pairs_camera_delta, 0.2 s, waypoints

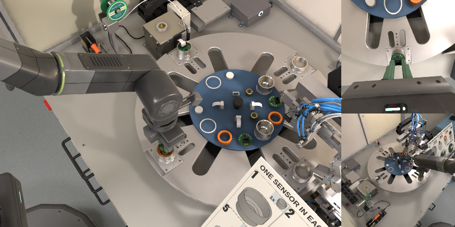R -15 77 894, 3 51 86, 57 70 -43, 18. Base. Camera 877, -3 -51 -86

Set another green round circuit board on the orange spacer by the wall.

position x=-3 y=+7 z=+2 rotation rx=-0.2 ry=-0.2 rz=+0.0 grip=-18 | base forward=+0 left=+0 turn_left=+0.0
